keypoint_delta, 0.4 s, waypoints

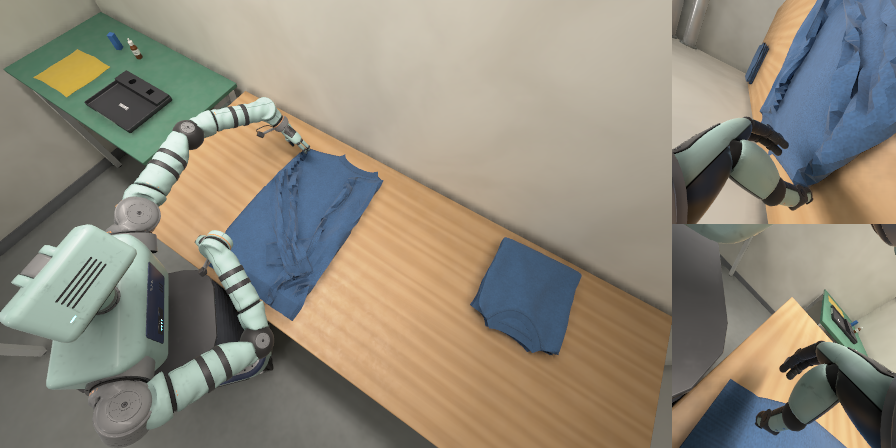R -418 971 357, -1 100 1, -79 -2 61, 54, tips 12 6 104, 17 73 105, 3 72 105. L -142 978 810, 17 97 17, -84 5 54, 53, tips 13 -6 104, 17 -72 105, 3 -73 106. Base. Camera 1048, 1 90 43, 100 -1 0

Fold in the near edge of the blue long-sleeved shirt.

R495563500498499507500499494t500500500i500500500m500500500 L503555497500498508505499499t500500500i500500500m500500500 B500500500
